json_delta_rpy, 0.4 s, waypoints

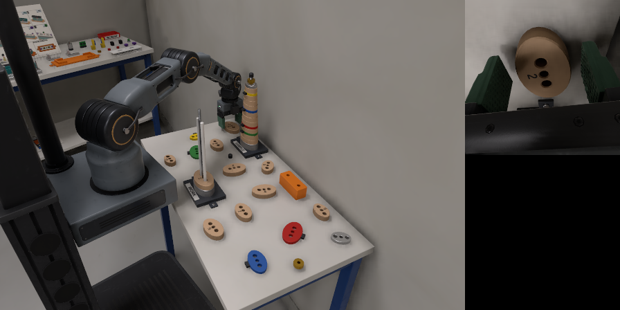R 627 232 29, 0 0 -100, 100 -9 0, 73. Base. Camera -155 -781 723, 51 65 -56, 79 -62 0

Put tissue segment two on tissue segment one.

{"arm": {"position": {"x": -0.4, "y": -0.4, "z": -15.0}}}
